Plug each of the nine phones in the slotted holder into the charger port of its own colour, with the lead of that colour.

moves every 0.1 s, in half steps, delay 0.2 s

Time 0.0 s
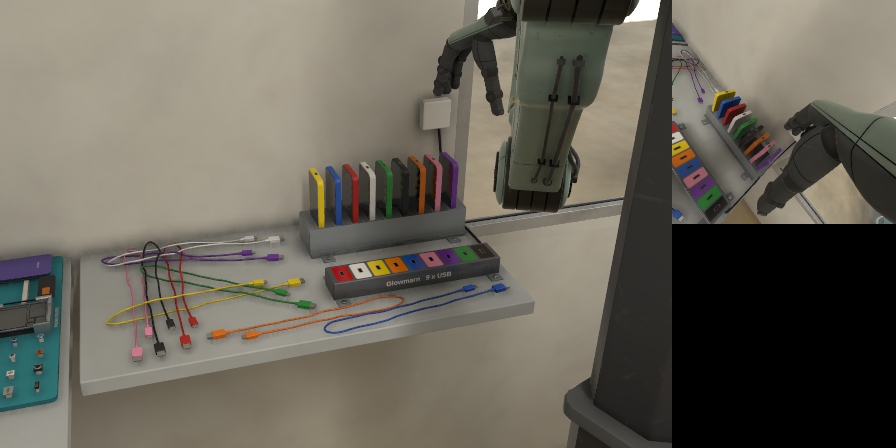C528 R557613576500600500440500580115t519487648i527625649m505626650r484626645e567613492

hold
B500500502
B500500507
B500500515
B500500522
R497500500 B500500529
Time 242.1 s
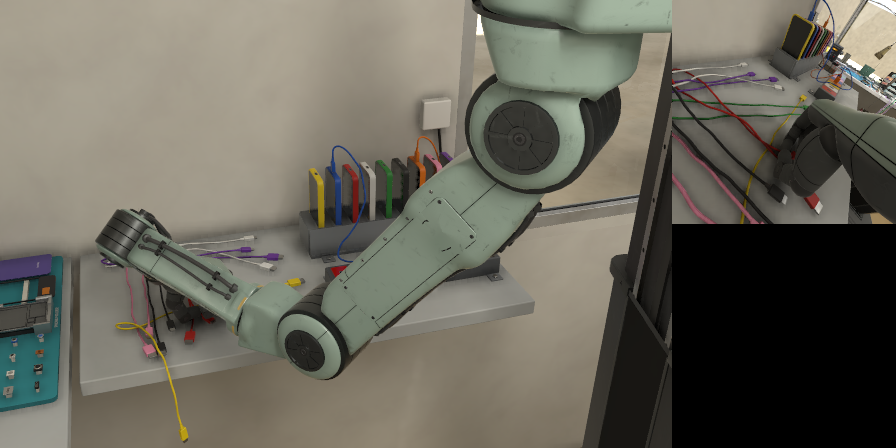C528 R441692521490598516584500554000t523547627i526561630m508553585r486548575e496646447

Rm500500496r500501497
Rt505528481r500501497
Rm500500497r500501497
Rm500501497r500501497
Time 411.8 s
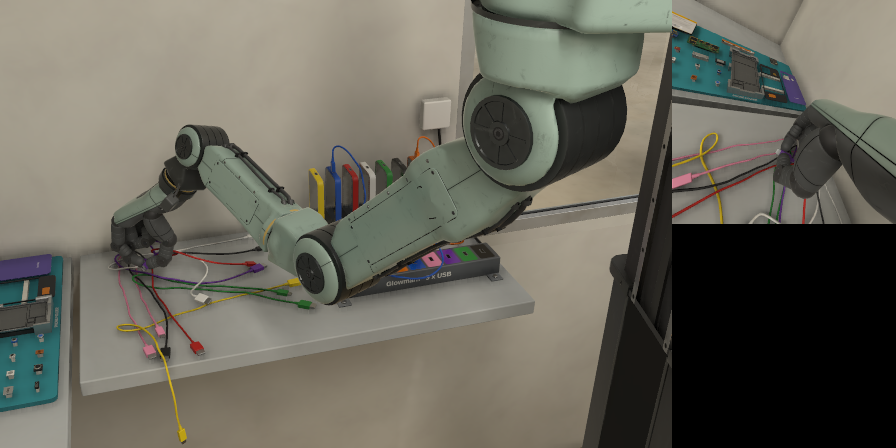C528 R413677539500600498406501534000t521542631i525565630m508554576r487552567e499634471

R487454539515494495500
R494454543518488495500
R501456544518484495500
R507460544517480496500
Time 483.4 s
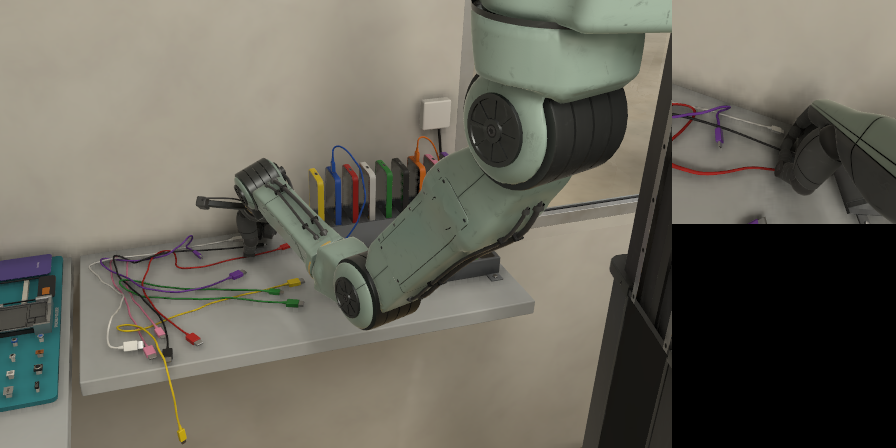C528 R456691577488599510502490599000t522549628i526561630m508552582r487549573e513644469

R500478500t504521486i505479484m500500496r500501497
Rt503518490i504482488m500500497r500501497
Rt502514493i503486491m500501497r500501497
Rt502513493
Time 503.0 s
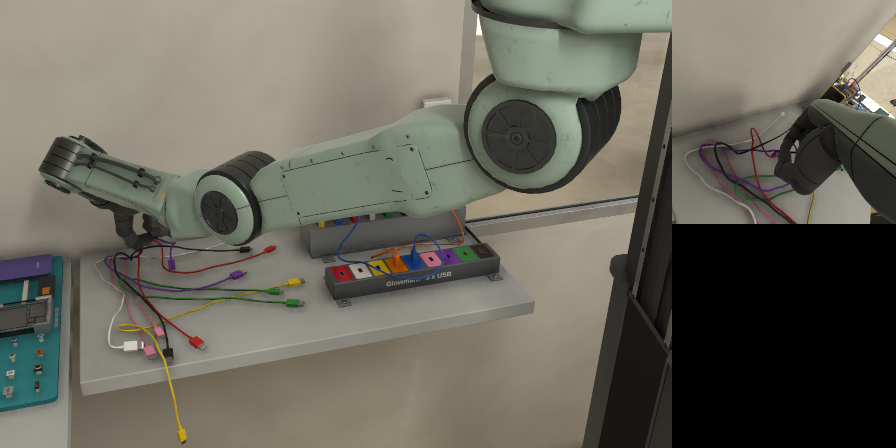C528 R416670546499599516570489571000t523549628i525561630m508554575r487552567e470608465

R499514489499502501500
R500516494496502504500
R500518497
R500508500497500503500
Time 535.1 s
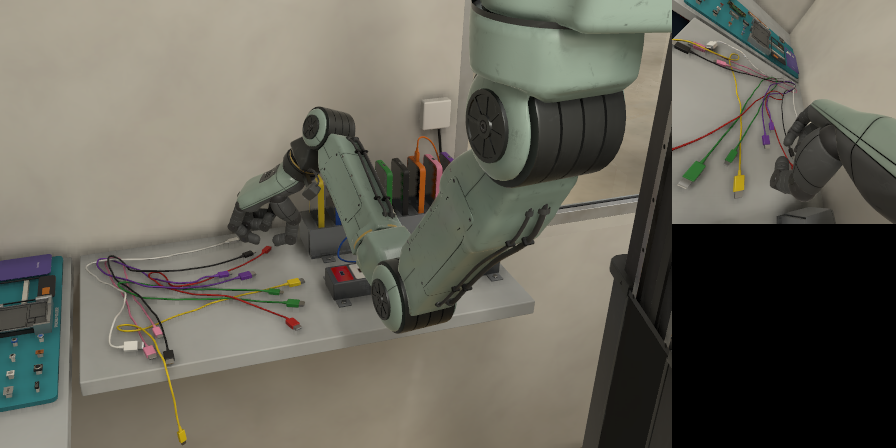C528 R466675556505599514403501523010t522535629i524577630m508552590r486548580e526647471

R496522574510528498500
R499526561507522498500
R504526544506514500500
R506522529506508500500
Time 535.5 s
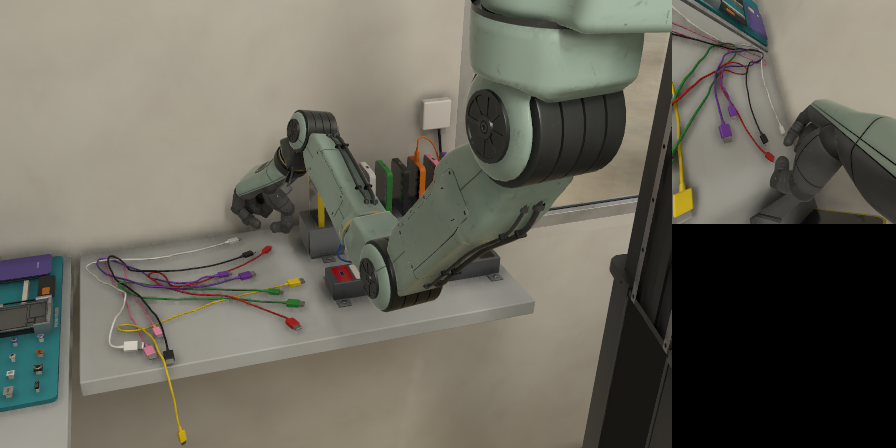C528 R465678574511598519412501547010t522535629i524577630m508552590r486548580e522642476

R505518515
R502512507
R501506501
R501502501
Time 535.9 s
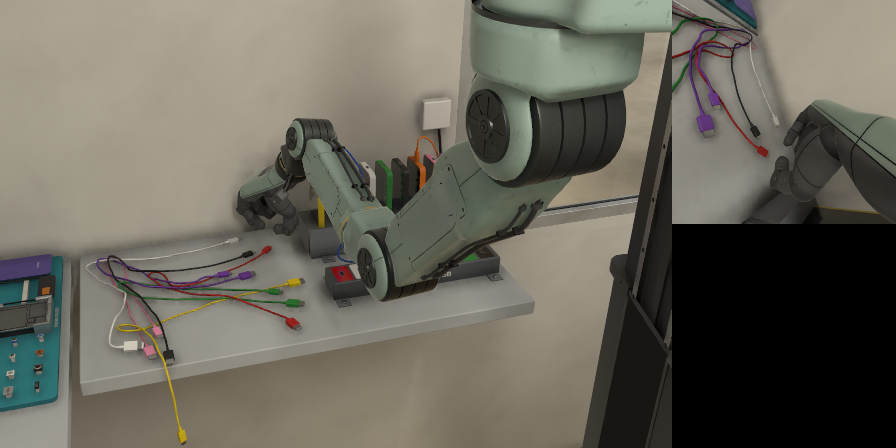C528 R466682580512597520415500552010t522535629i524577630m508552590r486548580e521639479

hold
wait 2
R498504496
R497510495500496500500
R495516493500494500500
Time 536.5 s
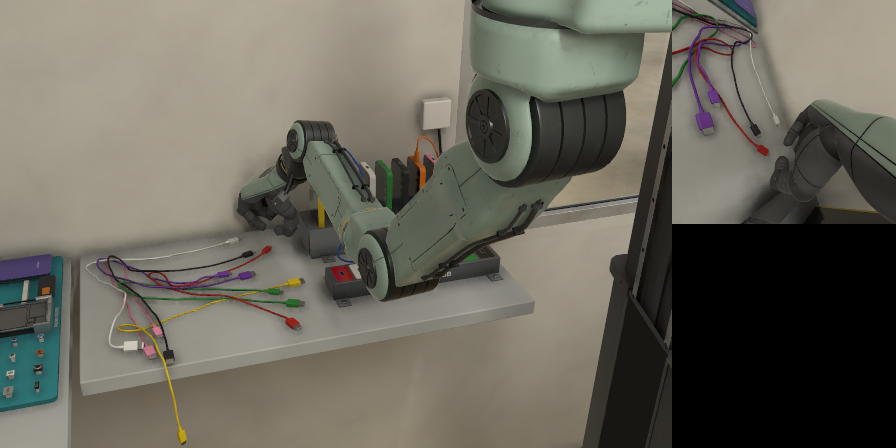C528 R467683580512597520415500552010t522535629i524577630m508552590r486548580e521639479

R495520493500494500500
R495524490500494500500
R495526490500496500500
R495522493500496500500
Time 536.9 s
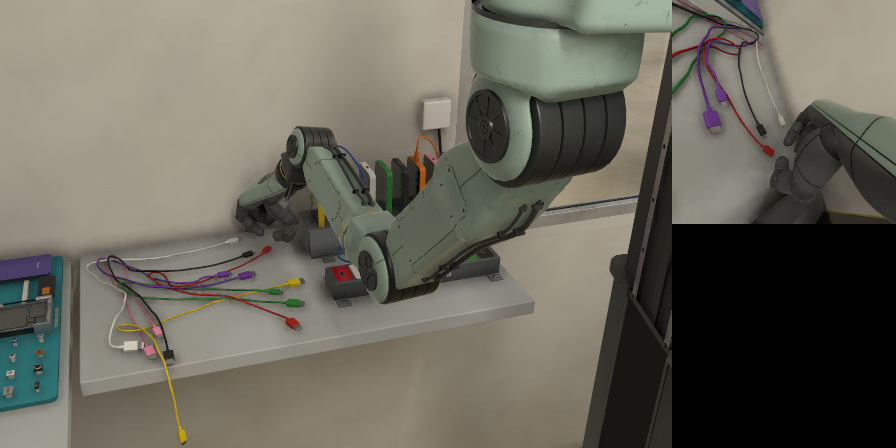C528 R466686579512597521413500549010t522535629i524577630m508552590r486548580e521640478

R497516495
R498510496
R499508499
hold
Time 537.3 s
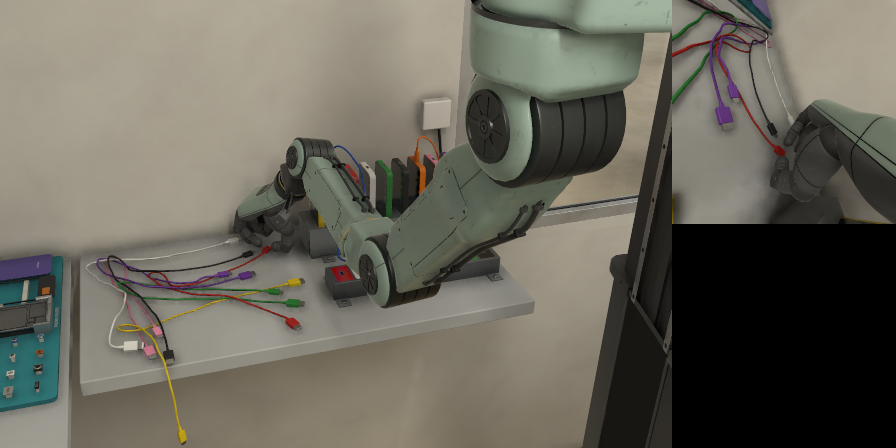C528 R465691577511597521411500546010t522535629i524577630m508552590r486548580e521641477

hold
Rt500501500i500500501
Rt500504500i500496501
hold
Rt500504500
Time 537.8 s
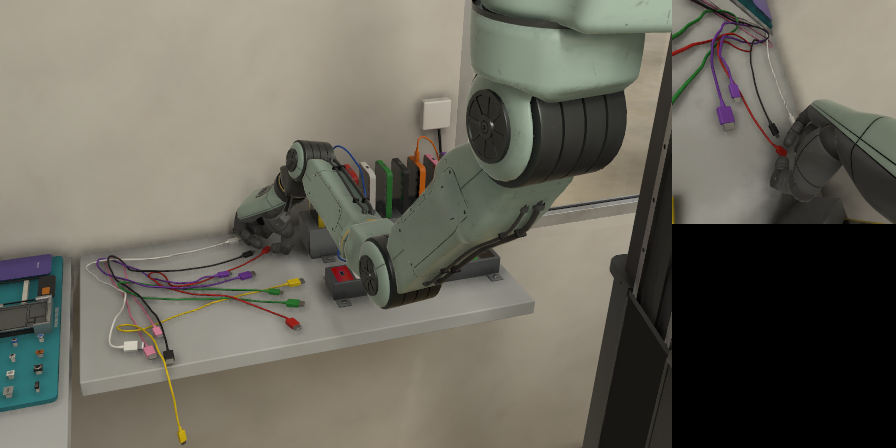C528 R464691577511597521411500546009t522536629i524576630m508552590r486548580e521641477

Ri501496501
Ri501496501
Rt500502500
Rt500503500i500496501
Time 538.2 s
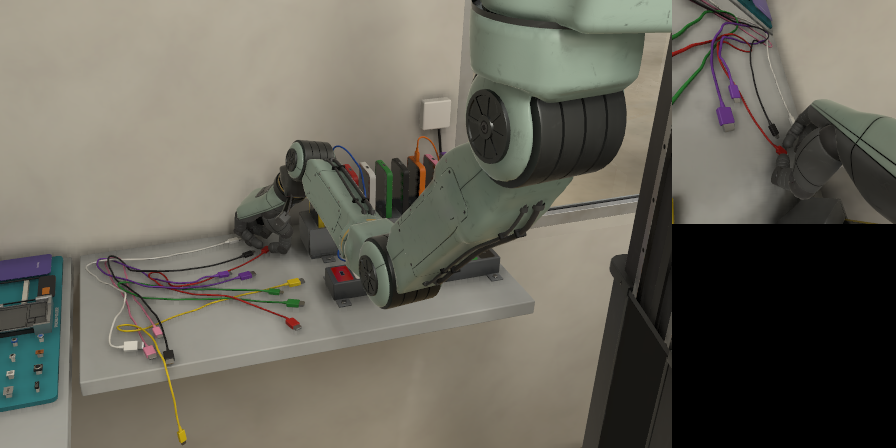C528 R464691577511597522411499546002t523540629i524571630m508552590r486548580e521641477

Rt500504500i500496501
Rt500502499i500499500
Rt501508495i501494496m500500497r500500497
Rt501513492i502488492m500499496r500500496
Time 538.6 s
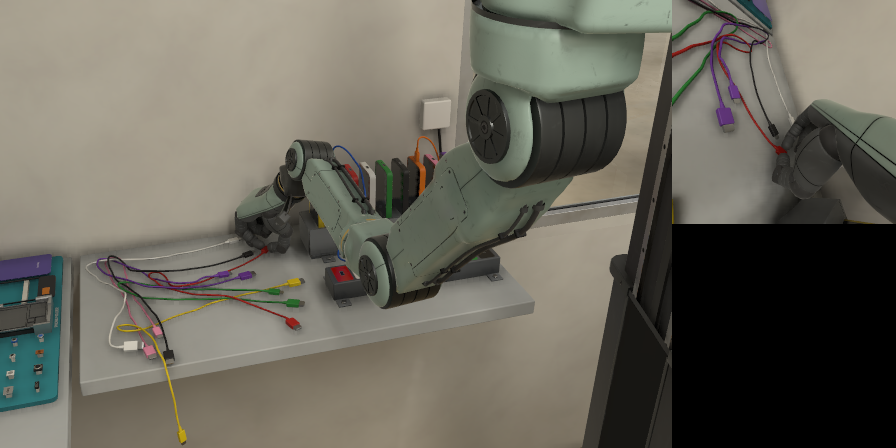C528 R464691577511597522411499546000t522541629i525568631m508552590r486548580e521641477

Rt502515492i503486492
Ri503485492m500500496r500500496
Rm500500496
Rm500500496r500500497
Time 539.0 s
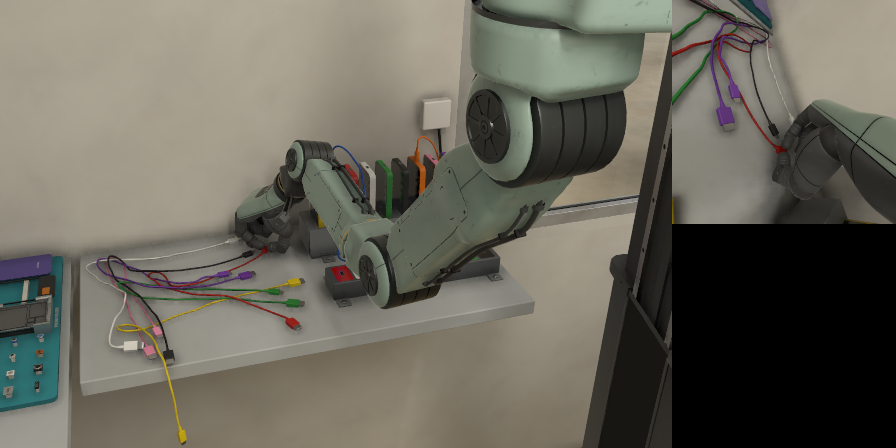C528 R464691577511597522411499546000t522543628i528568630m508551586r486548576e521641477

Rm500500496r500501497
hold
Rt504515493m500500496r500501497
hold
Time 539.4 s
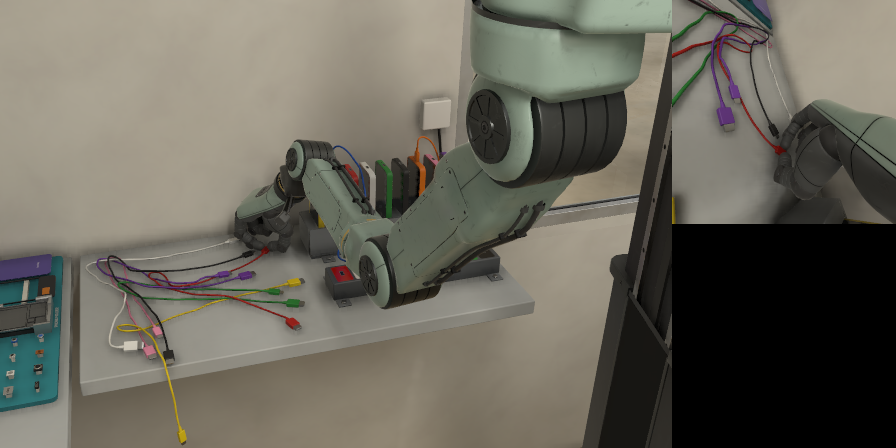C528 R464691577511597521411499546000t521543628i527568630m508552581r486549572e521641477

Rm500501497r500501497
R503504500
R501498501
R500490500500504500500t505515492m500502499r500502499
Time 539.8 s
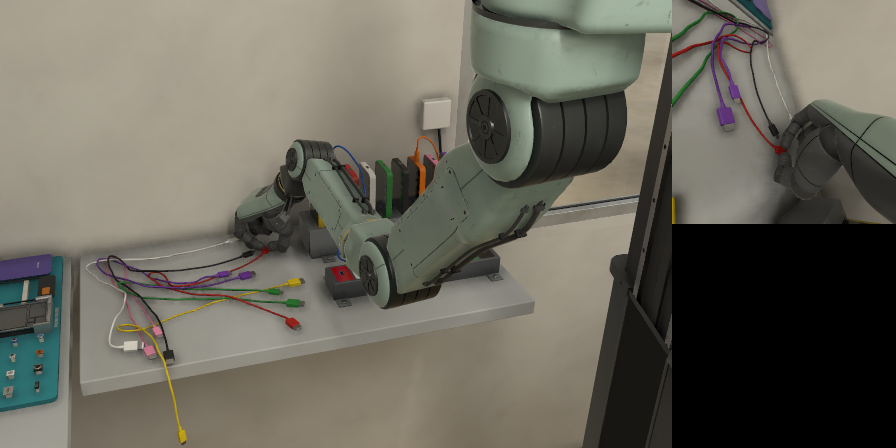C528 R464691577511597521411500546000t521543628i527568630m508552577r486550569e521641477

R497480500t505513493i500487492
R494468500500506500500t504509496i499491495m500501498r500501499
R492458500500508500500t503506497i499493496
R490454499501510499500i501494497m500500499
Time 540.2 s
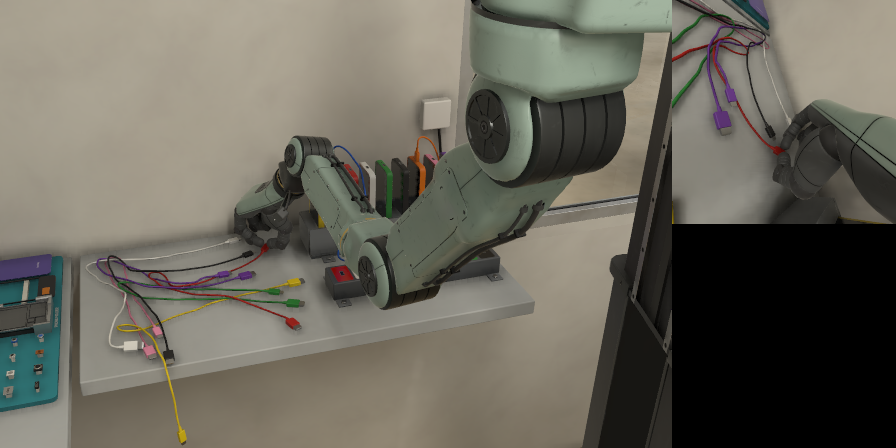C528 R464688577511597521412500548000t523542629i526568631m508554576r486552567e521641477

R487450499501512499500t501507496
R484446499500514500500m500500501
R483444498500514500500
R484446497500514497500
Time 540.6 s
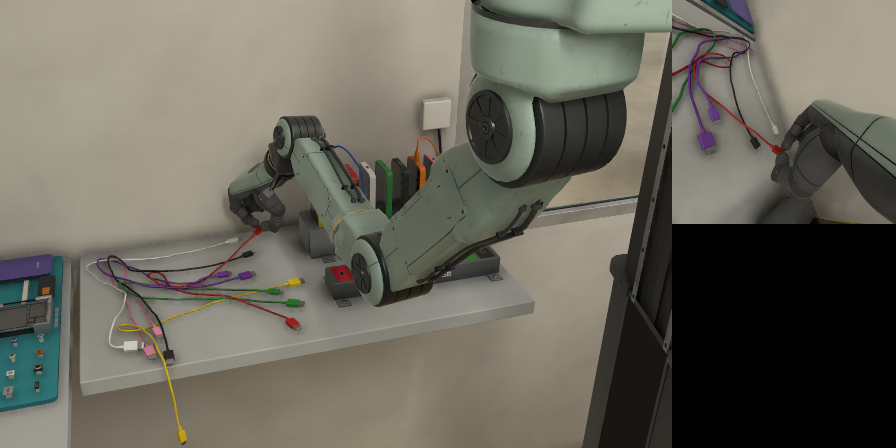C528 R462677577513597521417499556000t524542629i525567630m508554575r486552567e519640477

R483446498503516497500
R484452497503514497500
R487462497503510497500
R489472498501508499500t500507497
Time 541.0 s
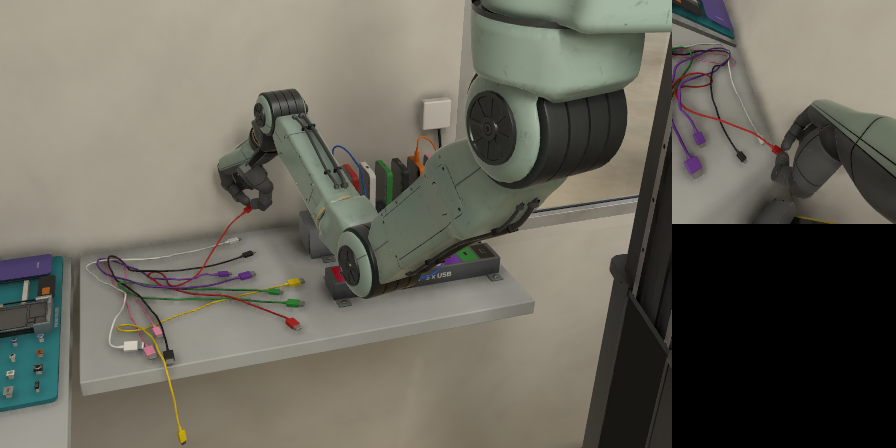C528 R458665577517597520424500565000t524542629i525567630m508554576r486552567e514637478

R494482498501506499500
R499492499
hold
hold
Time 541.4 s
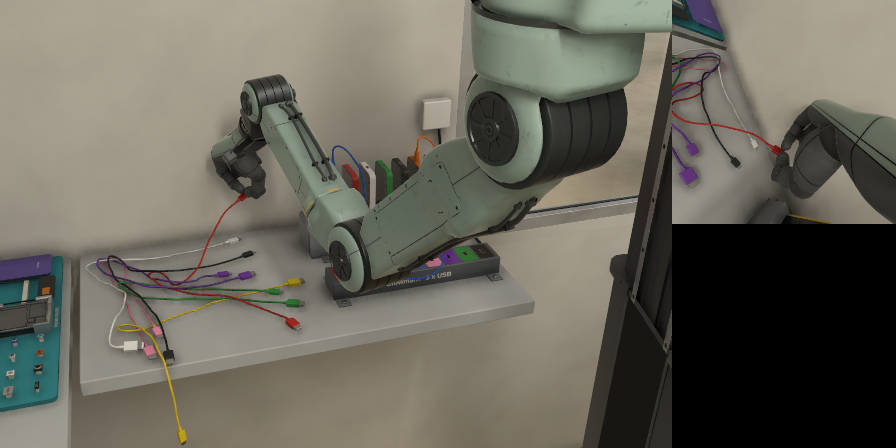C528 R456660576519596520428500569000t524542629i525567630m508554576r486552567e511635478

hold
hold
hold
R501494499
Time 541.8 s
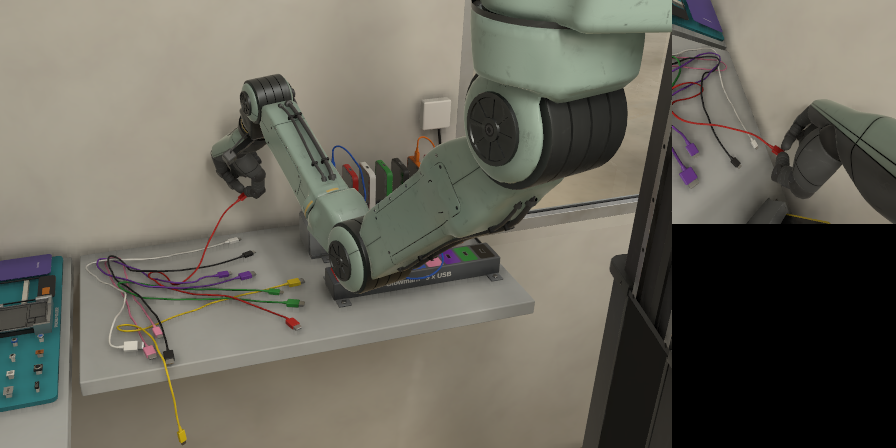C528 R456660576519596520427500569000t524542629i525567630m508554576r486552567e511635478

R503488500
R506476500
R508466500
R511456499
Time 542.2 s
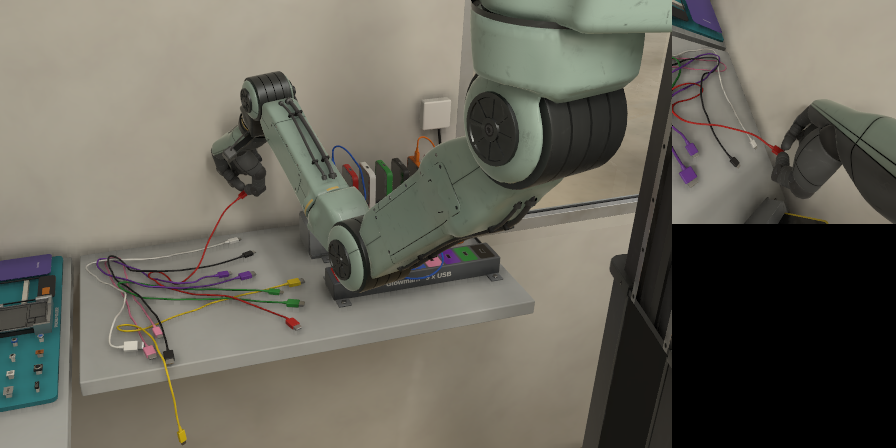C528 R457658576519596520427500569000t524542629i525567630m508554576r486552567e511635479

R513448498
R517446496497502500500
R524448494
R527450494500502500500
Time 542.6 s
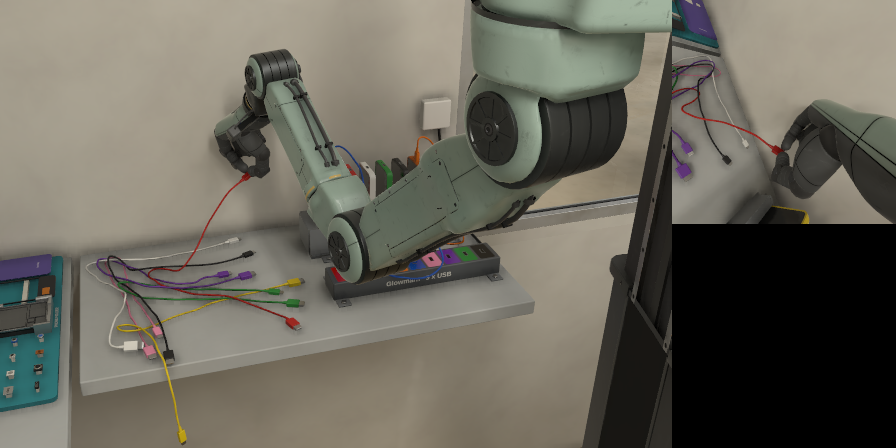C528 R459648576519596520428500569000t524542629i525567630m508554576r486552567e511633481

R525452493500504500500t500507497i501493496
R522458493t499508496i501492495
R518466495i501493496
R514478496499502499500t500507496
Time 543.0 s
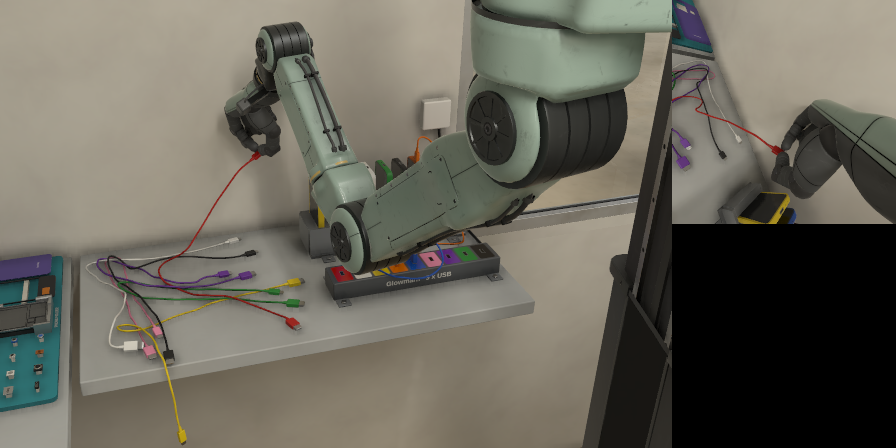C528 R465637574519596519429500571000t524542629i525567630m508554576r486552567e512631483

R507486498
R503494500i501494496
hold
hold
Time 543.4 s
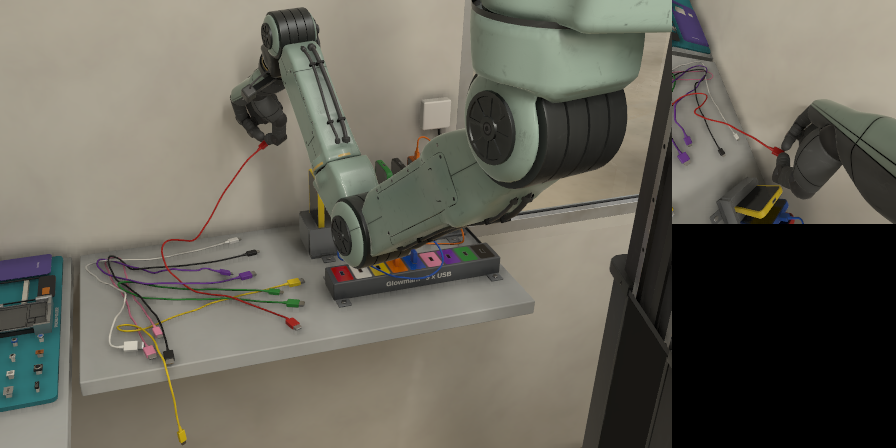C528 R467633574519596519430500571000t523542629i525567630m508554576r486552567e512630485

hold
R507498498
R515498495500502500500
R528498490500504500500
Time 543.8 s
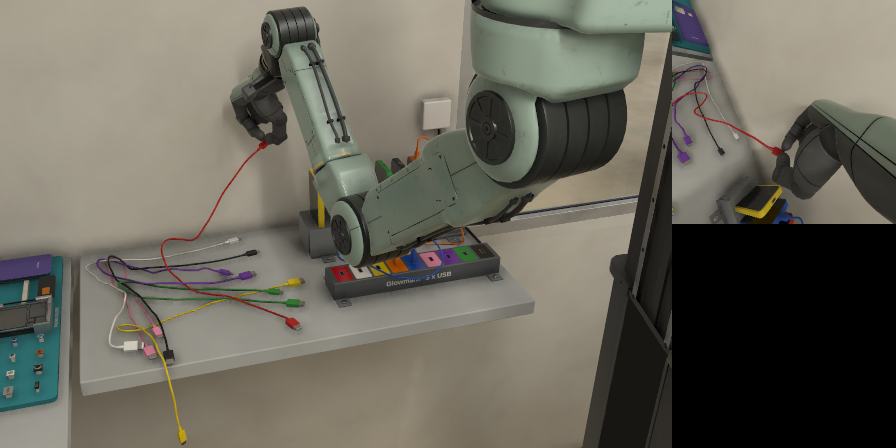C528 R468633574520596519430500571000t523542629i525567629m508554576r486552567e512629485

R539494486500504500500
R551492484500506500500
R561492479500508500500
R567494476500508500500t501508496i501494497
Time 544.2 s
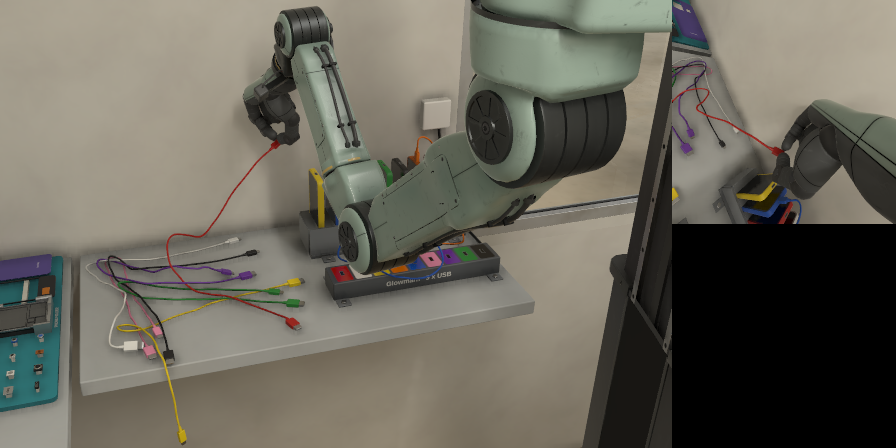C528 R475632571520596519432500573000t523542629i525567629m508554576r486552567e515632484

R571498475499506499500t501510495i501492496
R571498472499506499500t501512494i502491495
R571500472499506499500t501513493i502489494
R566502473499506499500t502515492i503488494
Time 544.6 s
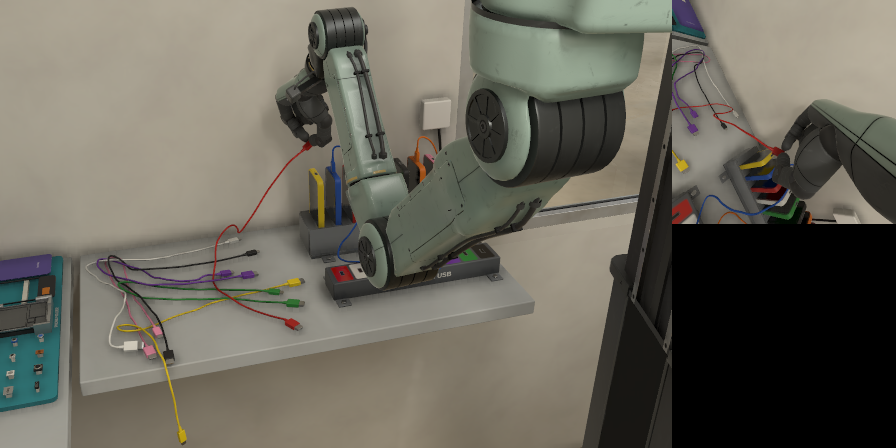C528 R490631566521596518436499577000t523542629i525567630m508554576r486552567e521637482

R562504475499506499500t502516491i503487493
R555504477
R543502482499504499500t502517491i498486492
R529502488t502511495i497493497
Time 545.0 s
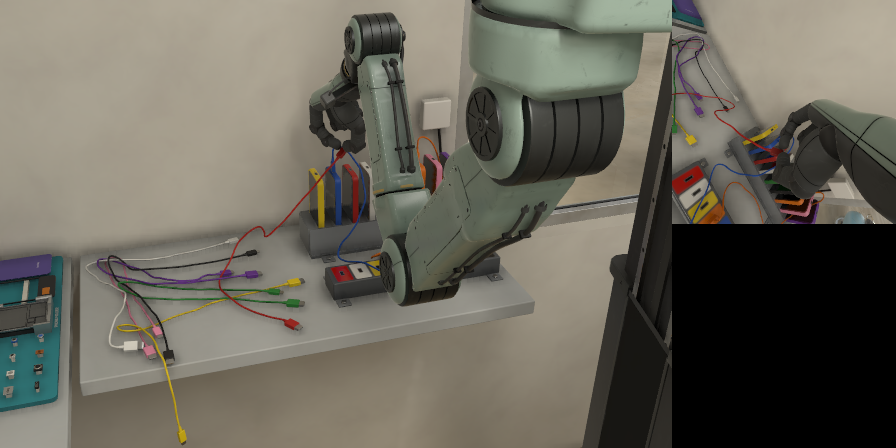C528 R504631560521596517439500579000t522544628i532564629m508554576r486552567e529642479

R518500492
R508500497t503512495i501489495
Rt504513494i502488494
hold
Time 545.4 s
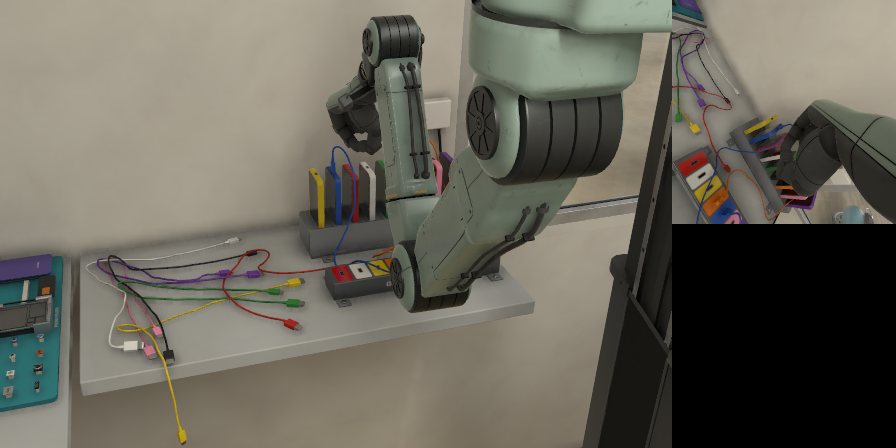C528 R510631557522596516440500580000t520549626i526561628m508554576r486552567e532644477

Rt504514493i502487493
Rt503511494i501490494m500501498r500501499
Rt503507497i501494497m500501497r500501497
Rt502502499i500499500
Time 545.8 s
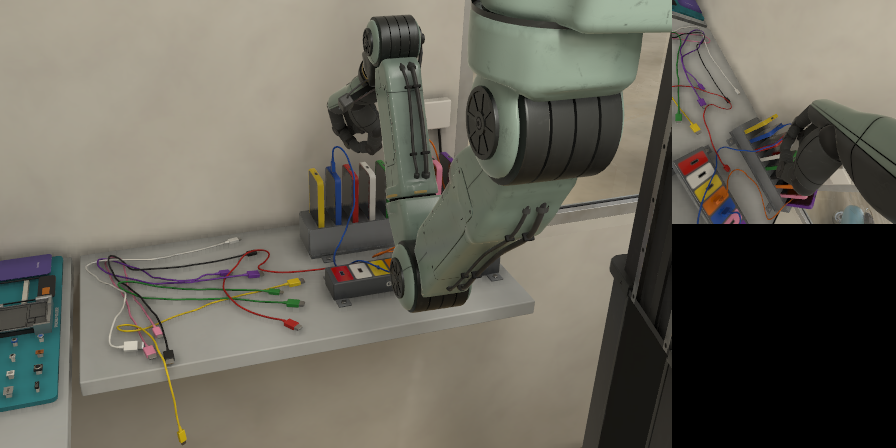C528 R510631557522596516440500580000t520549628i526561629m508554576r486552567e532644477

Rt502499500i500502501m500499500r499500500
R501494499i499502500m500499504r500499504e501494499
R501480499t501500499m500498506r500498506e501482499
R500464500m500499506r501498505e500466500
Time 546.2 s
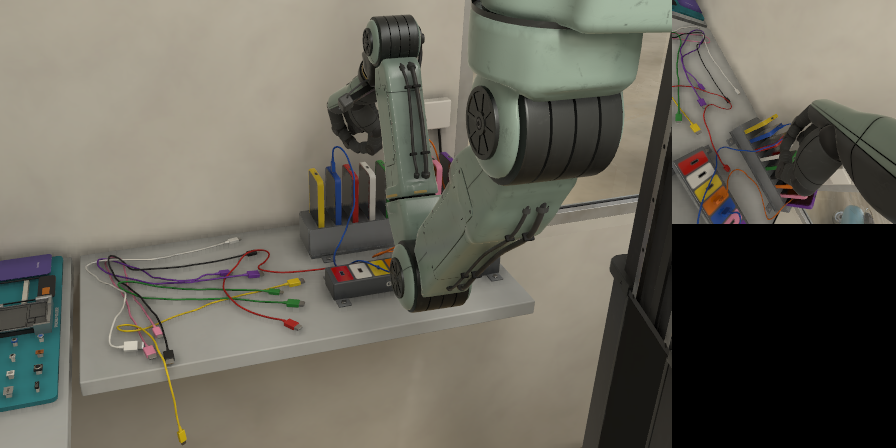C528 R510631557522596516440500580000t521547628i526562630m508554573r486552565e532644477

R500454500m500499505r500499504e500456503
R500446500e499452507
R500452500t501501500i500499500e499456504
R500458500m500500501e500460500
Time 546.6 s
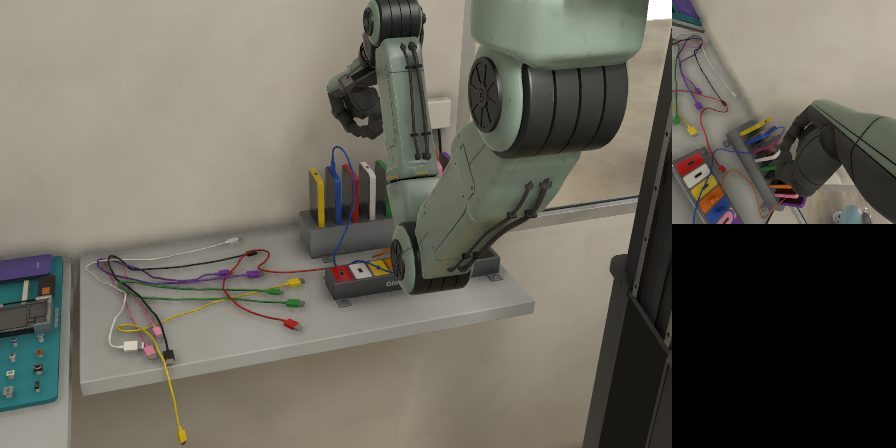C528 R510623557522596516440500580000t521547628i526563630m508553581r486550571e532637478

R500460500r500499501e501460499
R500460500e501460499
R500462500t501502500e500462497
R500466497i500499500e501464496
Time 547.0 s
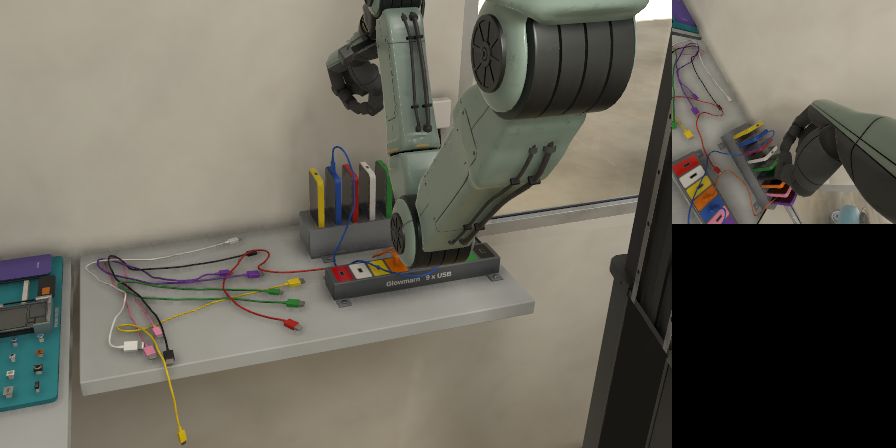C528 R510612558522596516440500580000t521547628i526563630m508553582r486550573e532627478

R500476497e502472491
hold
hold
hold
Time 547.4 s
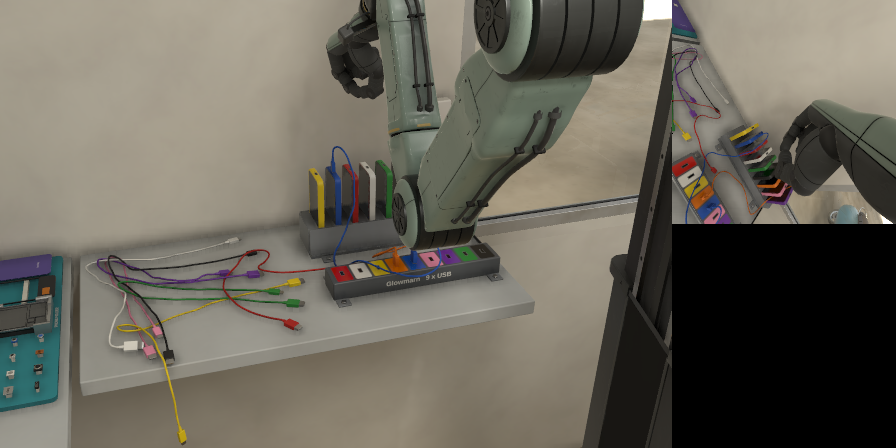C528 R510606557522596516440500580000t522548628i526563630m508553582r486549573e532619477

hold
hold
R496506496499494501500
R491516489497488500500t501498500i500503500m500500503r500500502
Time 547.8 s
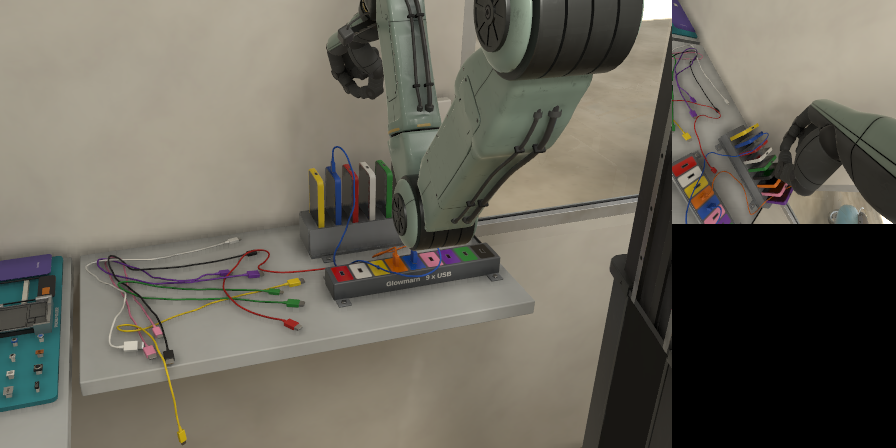C528 R510606557522596516440500580000t522548628i526563630m508553582r486549573e532619477

R486532482494478500500t500493500i499509500m500500506r500499505
R476546476492466500500t501490500i499512500m500500507r500499506
R470560468489456501500t500492500i498509500
R464572460486448501500
